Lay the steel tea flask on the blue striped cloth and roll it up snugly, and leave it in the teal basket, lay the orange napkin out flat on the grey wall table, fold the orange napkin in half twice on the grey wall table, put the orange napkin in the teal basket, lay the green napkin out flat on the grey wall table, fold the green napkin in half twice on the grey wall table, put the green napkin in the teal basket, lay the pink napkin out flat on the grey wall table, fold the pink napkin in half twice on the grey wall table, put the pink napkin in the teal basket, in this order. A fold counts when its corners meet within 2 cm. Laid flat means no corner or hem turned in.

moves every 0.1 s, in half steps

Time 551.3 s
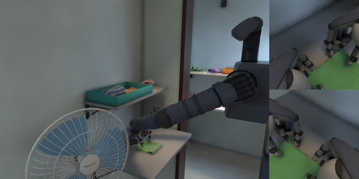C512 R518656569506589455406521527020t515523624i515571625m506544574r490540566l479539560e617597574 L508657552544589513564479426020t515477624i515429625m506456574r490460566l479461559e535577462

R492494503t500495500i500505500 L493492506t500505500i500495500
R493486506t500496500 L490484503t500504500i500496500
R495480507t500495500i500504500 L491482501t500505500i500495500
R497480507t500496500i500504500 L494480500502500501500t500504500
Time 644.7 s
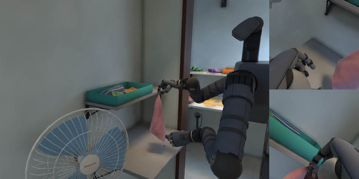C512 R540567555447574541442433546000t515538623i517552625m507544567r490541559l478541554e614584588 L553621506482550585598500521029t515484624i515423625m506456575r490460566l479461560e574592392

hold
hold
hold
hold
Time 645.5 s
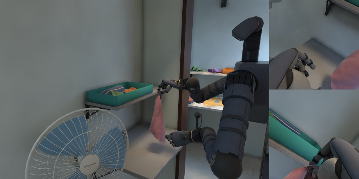C512 R540567555447574541442433546000t515538623i517552625m507544567r490541559l478541554e614584588 L553621506482550585598500521029t515484624i515423625m506456575r490460566l479461560e574592392

hold
hold
hold
hold
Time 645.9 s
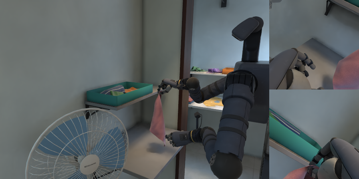C512 R540567555447574541442433546000t515538623i517552625m507544567r490541559l478541554e614584588 L553621506482550585598500521029t515484624i515423625m506456575r490460566l479461560e574592392

hold
hold
hold
hold
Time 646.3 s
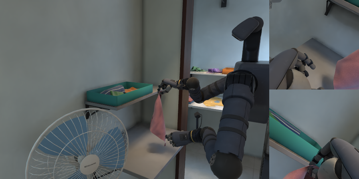C512 R540567555447574541442433546000t515538623i517552625m507544567r490541559l478541554e614584588 L553621506482550585598500521029t515484624i515423625m506456575r490460566l479461560e574592392

hold
hold
hold
hold
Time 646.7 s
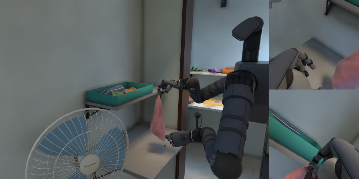C512 R540567555447574541442433546000t515538623i517552625m507544567r490541559l478541554e614584588 L553621506482550585598500521029t515484624i515423625m506456575r490460566l479461560e574592392

hold
hold
hold
hold
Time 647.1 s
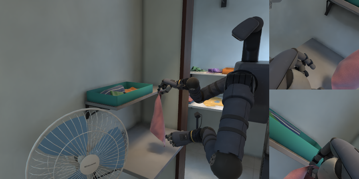C512 R540567555447574541442433546000t515538623i517552625m507544567r490541559l478541554e614584588 L553621506482550585598500521029t515484624i515423625m506456575r490460566l479461560e574592392

hold
hold
hold
hold
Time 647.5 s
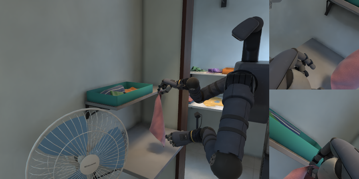C512 R540567555447574541442433546000t515538623i517552625m507544567r490541559l478541554e614584588 L553621506482550585598500521029t515484624i515423625m506456575r490460566l479461560e574592392

hold
hold
hold
hold
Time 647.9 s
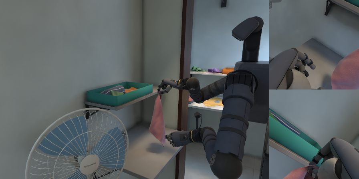C512 R540567555447574541442433546000t515538623i517552625m507544567r490541559l478541554e614584588 L553621506482550585598500521029t515484624i515423625m506456575r490460566l479461560e574592392

hold
hold
hold
hold
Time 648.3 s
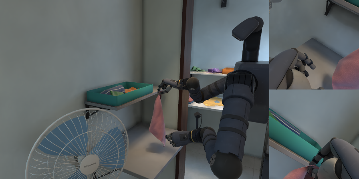C512 R540567555447574541442433546000t515538623i517552625m507544567r490541559l478541554e614584588 L553621506482550585598500521029t515484624i515423625m506456575r490460566l479461560e574592392

hold
hold
hold
hold
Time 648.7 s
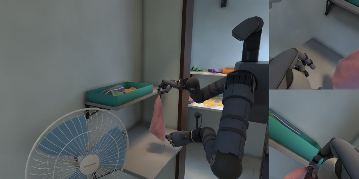C512 R540567555447574541442433546000t515538623i517552625m507544567r490541559l478541554e614584588 L553621506482550585598500521029t515484624i515423625m506456575r490460566l479461560e574592392

hold
hold
hold
hold
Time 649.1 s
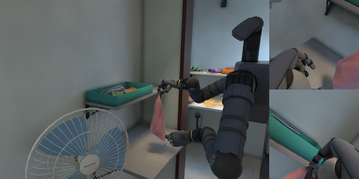C512 R540567555447574541442433546000t515538623i517552625m507544567r490541559l478541554e614584588 L553621506482550585598500521029t515484624i515423625m506456575r490460566l479461560e574592392

hold
hold
hold
hold
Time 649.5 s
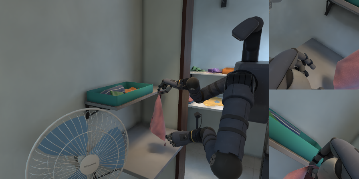C512 R540567555447574541442433546000t515538623i517552625m507544567r490541559l478541554e614584588 L553621506482550585598500521029t515484624i515423625m506456575r490460566l479461560e574592392

hold
hold
hold
hold
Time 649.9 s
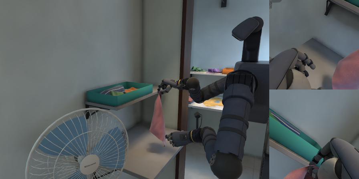C512 R540567555447574541442433546000t515538623i517552625m507544567r490541559l478541554e614584588 L553621506482550585598500521029t515484624i515423625m506456575r490460566l479461560e574592392

hold
hold
hold
hold
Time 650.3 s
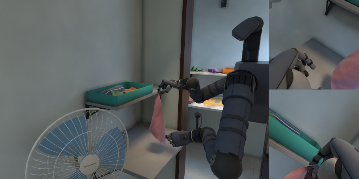C512 R540567555447574541442433546000t515538623i517552625m507544567r490541559l478541554e614584588 L553621506482550585598500521029t515484624i515423625m506456575r490460566l479461560e574592392

hold
hold
hold
hold
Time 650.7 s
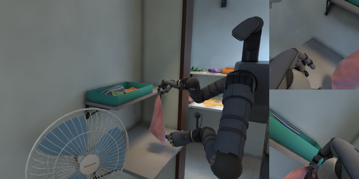C512 R540567555447574541442433546000t515538623i517552625m507544567r490541559l478541554e614584588 L553621506482550585598500521029t515484624i515423625m506456575r490460566l479461560e574592392

hold
hold
hold
hold
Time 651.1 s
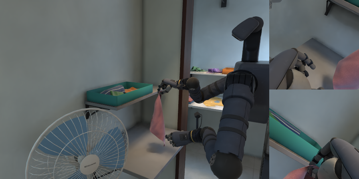C512 R540567555447574541442433546000t515538623i517552625m507544567r490541559l478541554e614584588 L553621506482550585598500521029t515484624i515423625m506456575r490460566l479461560e574592392

hold
hold
hold
hold
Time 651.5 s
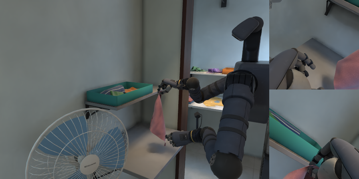C512 R540567555447574541442433546000t515538623i517552625m507544567r490541559l478541554e614584588 L553621506482550585598500521029t515484624i515423625m506456575r490460566l479461560e574592392

hold
hold
hold
hold
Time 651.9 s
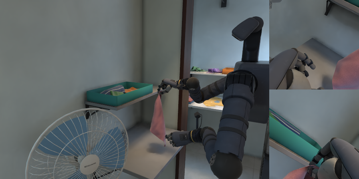C512 R540567555447574541442433546000t515538623i517552625m507544567r490541559l478541554e614584588 L553621506482550585598500521029t515484624i515423625m506456575r490460566l479461560e574592392

hold
hold
hold
hold
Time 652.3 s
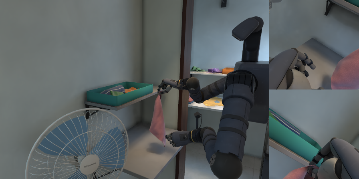C512 R540567555447574541442433546000t515538623i517552625m507544567r490541559l478541554e614584588 L553621506482550585598500521029t515484624i515423625m506456575r490460566l479461560e574592392

hold
hold
hold
hold
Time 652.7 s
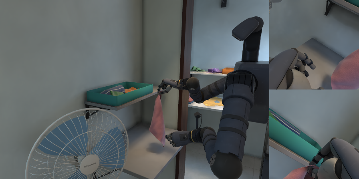C512 R540567555447574541442433546000t515538623i517552625m507544567r490541559l478541554e614584588 L553621506482550585598500521029t515484624i515423625m506456575r490460566l479461560e574592392

hold
hold
hold
hold
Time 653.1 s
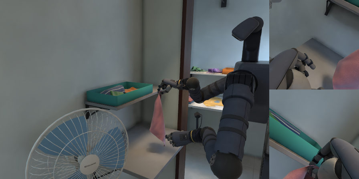C512 R540567555447574541442433546000t515538623i517552625m507544567r490541559l478541554e614584588 L553621506482550585598500521029t515484624i515423625m506456575r490460566l479461560e574592392

hold
hold
hold
hold
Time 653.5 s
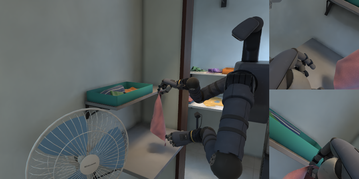C512 R540567555447574541442433546000t515538623i517552625m507544567r490541559l478541554e614584588 L553621506482550585598500521029t515484624i515423625m506456575r490460566l479461560e574592392

hold
hold
hold
hold
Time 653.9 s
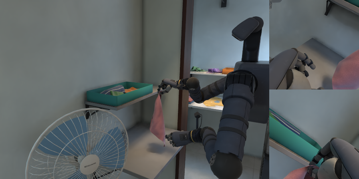C512 R540567555447574541442433546000t515538623i517552625m507544567r490541559l478541554e614584588 L553621506482550585598500521029t515484624i515423625m506456575r490460566l479461560e574592392

hold
hold
hold
hold
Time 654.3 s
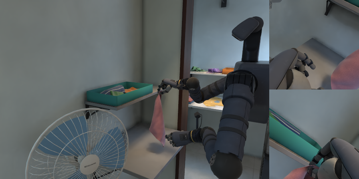C512 R540567555447574541442433546000t515538623i517552625m507544567r490541559l478541554e614584588 L553621506482550585598500521029t515484624i515423625m506456575r490460566l479461560e574592392

hold
hold
hold
hold
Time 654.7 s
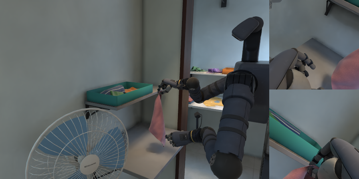C512 R540567555447574541442433546000t515538623i517552625m507544567r490541559l478541554e614584588 L553621506482550585598500521029t515484624i515423625m506456575r490460566l479461560e574592392

hold
hold
hold
hold
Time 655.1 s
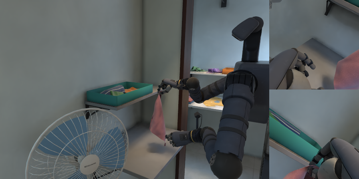C512 R540567555447574541442433546000t515538623i517552625m507544567r490541559l478541554e614584588 L553621506482550585598500521029t515484624i515423625m506456575r490460566l479461560e574592392

hold
hold
hold
hold
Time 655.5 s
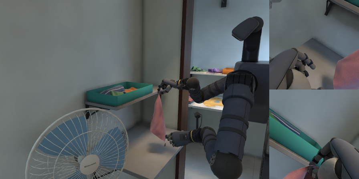C512 R540567555447574541442433546000t515538623i517552625m507544567r490541559l478541554e614584588 L553621506482550585598500521029t515484624i515423625m506456575r490460566l479461560e574592392

hold
hold
hold
hold
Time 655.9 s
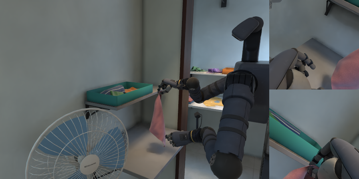C512 R540567555447574541442433546000t515538623i517552625m507544567r490541559l478541554e614584588 L553621506482550585598500521029t515484624i515423625m506456575r490460566l479461560e574592392

hold
hold
hold
hold
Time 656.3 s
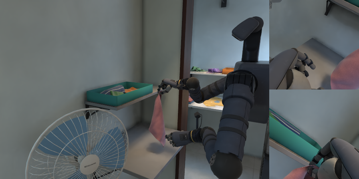C512 R540567555447574541442433546000t515538623i517552625m507544567r490541559l478541554e614584588 L553621506482550585598500521029t515484624i515423625m506456575r490460566l479461560e574592392

hold
hold
hold
hold
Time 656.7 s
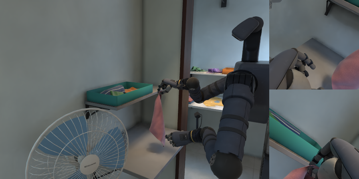C512 R540567555447574541442433546000t515538623i517552625m507544567r490541559l478541554e614584588 L553621506482550585598500521029t515484624i515423625m506456575r490460566l479461560e574592392

hold
hold
hold
hold
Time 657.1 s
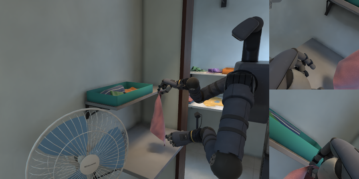C512 R540567555447574541442433546000t515538623i517552625m507544567r490541559l478541554e614584588 L553621506482550585598500521029t515484624i515423625m506456575r490460566l479461560e574592392

hold
hold
hold
hold
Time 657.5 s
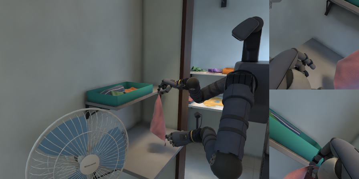C512 R540567555447574541442433546000t515538623i517552625m507544567r490541559l478541554e614584588 L553621506482550585598500521029t515484624i515423625m506456575r490460566l479461560e574592392

hold
hold
hold
hold
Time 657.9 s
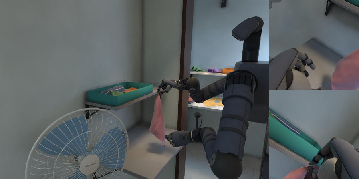C512 R540567555447574541442433546000t515538623i517552625m507544567r490541559l478541554e614584588 L553621506482550585598500521029t515484624i515423625m506456575r490460566l479461560e574592392

hold
hold
hold
hold
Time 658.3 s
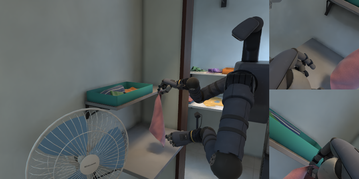C512 R540567555447574541442433546000t515538623i517552625m507544567r490541559l478541554e614584588 L553621506482550585598500521029t515484624i515423625m506456575r490460566l479461560e574592392

hold
hold
hold
hold
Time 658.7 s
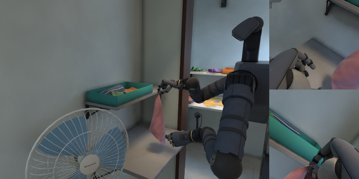C512 R540567555447574541442433546000t515538623i517552625m507544567r490541559l478541554e614584588 L553621506482550585598500521029t515484624i515423625m506456575r490460566l479461560e574592392

hold
hold
hold
hold
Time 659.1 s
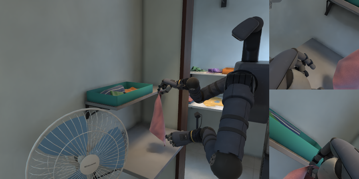C512 R540567555447574541442433546000t515538623i517552625m507544567r490541559l478541554e614584588 L553621506482550585598500521029t515484624i515423625m506456575r490460566l479461560e574592392

hold
hold
hold
hold
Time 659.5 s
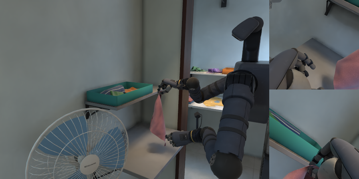C512 R540567555447574541442433546000t515538623i517552625m507544567r490541559l478541554e614584588 L553621506482550585598500521029t515484624i515423625m506456575r490460566l479461560e574592392

hold
hold
hold
hold
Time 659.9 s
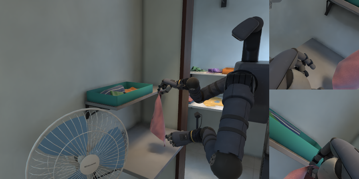C512 R540567555447574541442433546000t515538623i517552625m507544567r490541559l478541554e614584588 L553621506482550585598500521029t515484624i515423625m506456575r490460566l479461560e574592392

hold
hold
hold
hold
